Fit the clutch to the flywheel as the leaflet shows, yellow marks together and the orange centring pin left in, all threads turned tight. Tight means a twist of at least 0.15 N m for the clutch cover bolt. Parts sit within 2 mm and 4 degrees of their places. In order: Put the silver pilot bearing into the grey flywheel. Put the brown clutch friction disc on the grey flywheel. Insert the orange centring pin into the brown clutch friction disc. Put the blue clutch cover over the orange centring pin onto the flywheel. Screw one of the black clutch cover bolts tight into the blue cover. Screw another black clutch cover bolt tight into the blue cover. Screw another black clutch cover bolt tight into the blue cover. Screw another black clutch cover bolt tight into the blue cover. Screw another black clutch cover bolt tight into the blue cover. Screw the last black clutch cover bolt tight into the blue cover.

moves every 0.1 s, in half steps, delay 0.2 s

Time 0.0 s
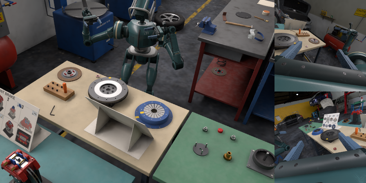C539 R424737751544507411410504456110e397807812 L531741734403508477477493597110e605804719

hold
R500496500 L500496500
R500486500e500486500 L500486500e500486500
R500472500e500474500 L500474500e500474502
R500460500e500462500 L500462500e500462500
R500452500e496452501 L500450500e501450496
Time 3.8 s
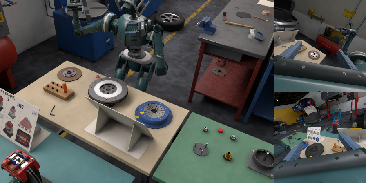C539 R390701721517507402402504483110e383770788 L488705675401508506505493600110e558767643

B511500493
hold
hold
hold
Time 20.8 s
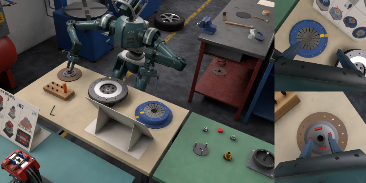C539 R376808688468591475439500579047e371751774 L529767587494590458401500514110e590753642

R503528496500502500500
R500530498
R500522500
R502514500
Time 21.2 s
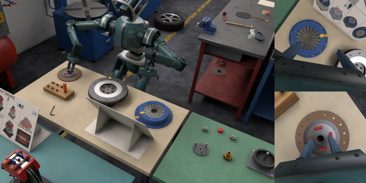C539 R376811688467591476440500580047e371751773 L529767587494590458401500514110e590754642

hold
R500500500
hold
R500500500500500500460
R500500500500500500460
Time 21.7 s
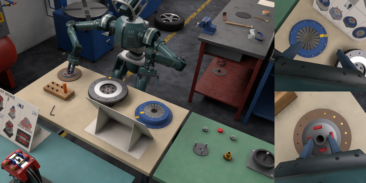C539 R377814688467591475440500580047e371752773 L529767587494590458401500514110e590754642

R500500500500500500460
R500500500500500500465
hold
hold
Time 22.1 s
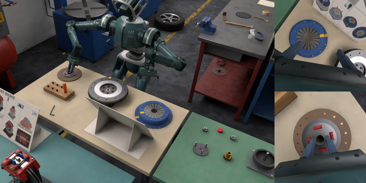C539 R376814688467591475440500580035e371752773 L529767587494590458401500514110e590754642

R500468500
R500434498
R501398494498498502500
R512384492498496502500
R533394475500488502500
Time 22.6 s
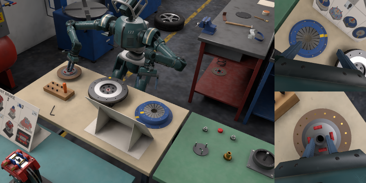C539 R376806688468592476440500580035e371750773 L528767587494590458401500514110e590754642

R556420457502478500500e494482442
R577452440502468498500e497488422
R587478434503464496500e503496413
R593492433503464496500
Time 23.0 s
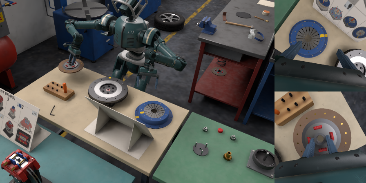C539 R385788682471592475431499572034e370746767 L528767587494590458401500514110e590754642

R591494435502464498500
R593494435500464498500
R593494433500464498500
R593492433498462498500
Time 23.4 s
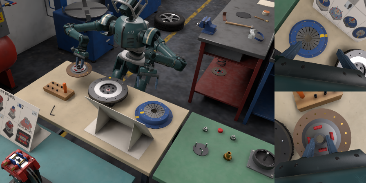C539 R404787668481594471414498551034e372746748 L529767587494590458401500514110e590753642

R593492433498462498500
R593494435498464498500e538498421
R593494433496464499500e544498422
R593492435494464499500e547494427
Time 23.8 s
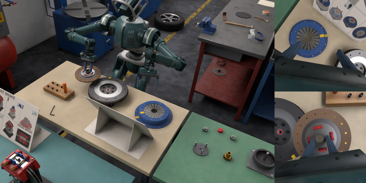C539 R423787654491594468404500526034e378748730 L529767587494590458401500514110e590753642

R593492435494462499500
R591492435494464499500
R593494435492464501500
R588498438492466501500
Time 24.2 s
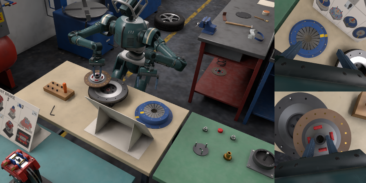C539 R443787640501593465400501499034e388747714 L529767587494590458401500514110e590754642

R579504445492468501500
R551516462494478499500
R523524484496490499500
R505516497
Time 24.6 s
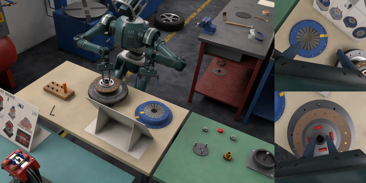C539 R461789627510592462403500475034e400748702 L529767587494590458401500514110e590753642

R500502500
hold
hold
R500494502498500500500
R500496502
